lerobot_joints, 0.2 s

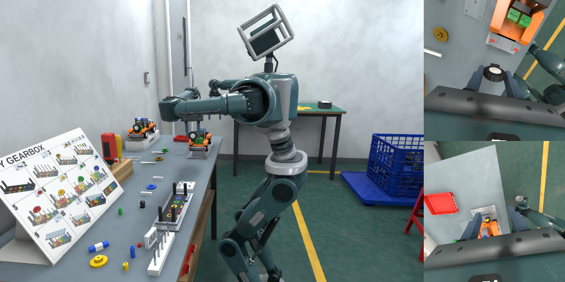R joints 98 72 -97 106 -88 91 -71, 422 -369 963, -1 -1 -100, -97 -25 1, 57. L joints 83 17 -83 102 -95 96 16, 399 5 945, -1 0 -100, -93 -38 1, 44. Torso joints 381. Base. Camera -194 1233 1298, 36 -89 -27, -93 -37 -1
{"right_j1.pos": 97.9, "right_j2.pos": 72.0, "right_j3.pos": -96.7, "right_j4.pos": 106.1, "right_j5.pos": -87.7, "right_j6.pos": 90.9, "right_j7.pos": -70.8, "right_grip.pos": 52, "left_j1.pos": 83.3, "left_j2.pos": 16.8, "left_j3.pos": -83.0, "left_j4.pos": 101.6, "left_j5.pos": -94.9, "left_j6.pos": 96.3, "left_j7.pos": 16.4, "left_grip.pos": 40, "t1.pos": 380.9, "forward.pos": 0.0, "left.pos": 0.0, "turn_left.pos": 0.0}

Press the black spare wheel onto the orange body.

{"right_j1.pos": 97.9, "right_j2.pos": 72.0, "right_j3.pos": -96.6, "right_j4.pos": 106.1, "right_j5.pos": -87.6, "right_j6.pos": 90.9, "right_j7.pos": -70.8, "right_grip.pos": 52, "left_j1.pos": 84.5, "left_j2.pos": 7.4, "left_j3.pos": -83.0, "left_j4.pos": 93.0, "left_j5.pos": -94.7, "left_j6.pos": 96.1, "left_j7.pos": 12.7, "left_grip.pos": 31, "t1.pos": 380.9, "forward.pos": 0.0, "left.pos": -0.2, "turn_left.pos": 0.0}
